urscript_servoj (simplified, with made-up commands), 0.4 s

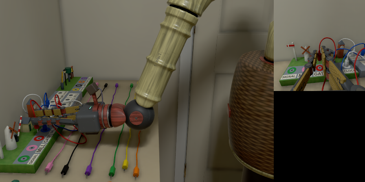R joints -32 28 84 43 -147 63 -14, 741 293 89, 99 6 -10, 6 -100 1, 13. Torso joints 249. Base. Camera 343 902 433, 19 -91 -36, -98 -20 -1
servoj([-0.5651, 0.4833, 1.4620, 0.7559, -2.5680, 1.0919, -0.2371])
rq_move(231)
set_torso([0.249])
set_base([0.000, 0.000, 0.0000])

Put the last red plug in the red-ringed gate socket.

servoj([-0.5630, 0.5117, 1.4547, 0.7414, -2.5735, 1.0914, -0.2316])
rq_move(255)
set_base([0.000, 0.000, -0.0002])
